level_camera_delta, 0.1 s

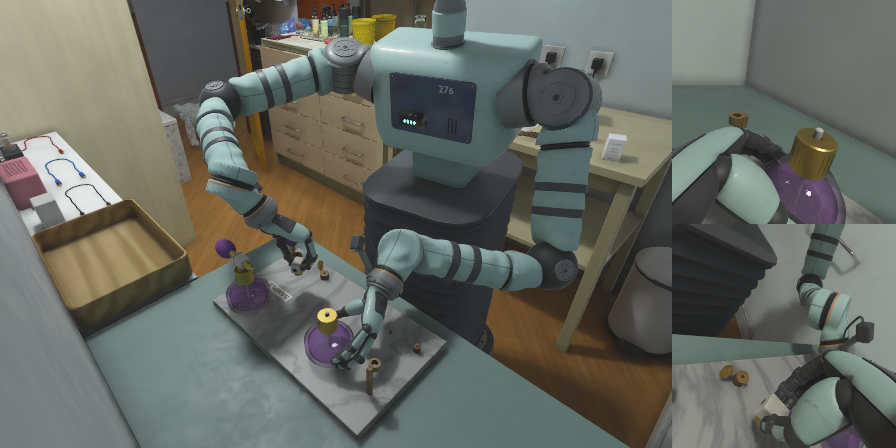R -95 507 612, 0 100 0, 97 0 -22, 12, tips 13 26 104, 17 51 105, 4 51 105. L -28 543 447, -82 53 -21, -24 0 97, 77, tips 13 12 103, 18 -76 106, 4 -78 106. Base. Camera 591, -2 57 82, 100 4 0

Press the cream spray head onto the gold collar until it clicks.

R509490478499519499488t504533483i499476489m500488494 L500501500500500500485t499474504i499519500m501509500 B500500500
